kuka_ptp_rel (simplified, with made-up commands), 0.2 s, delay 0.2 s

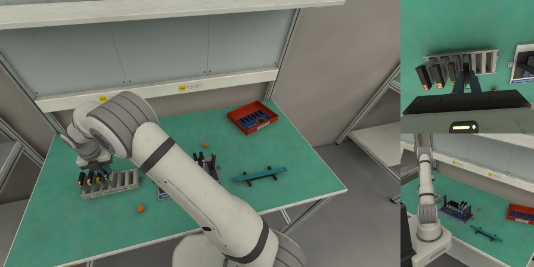R joints -55 50 80 -2 53 45, 430 510 109, 0 -6 -100, 19 -98 6, 13. Torso joints 564. Base. Camera 4 147 775, 68 -4 -73, -5 -100 0

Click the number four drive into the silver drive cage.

PTP_REL {A1 0.36, A2 -3.72, A3 -0.49, A4 0.08, A5 4.21, A6 -0.53}
GRIP(0.0)
